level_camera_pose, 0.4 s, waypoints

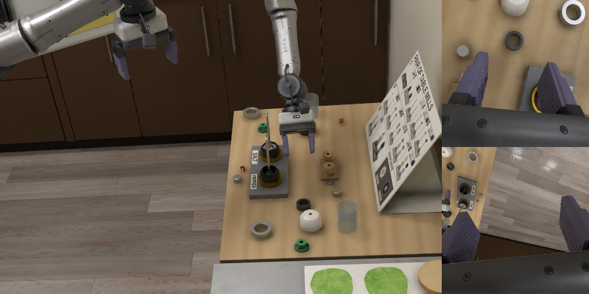R -222 664 1273, 0 100 0, -89 0 -45, 94. L 90 1146 1601, 2 71 -70, -100 0 -2, 58. Base. Camera 2127, -6 57 82, 99 11 0
R444666568500600500411500455094 L522786650502571430400500498058 B500500500

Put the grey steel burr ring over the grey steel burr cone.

L522808630499571430400500502058
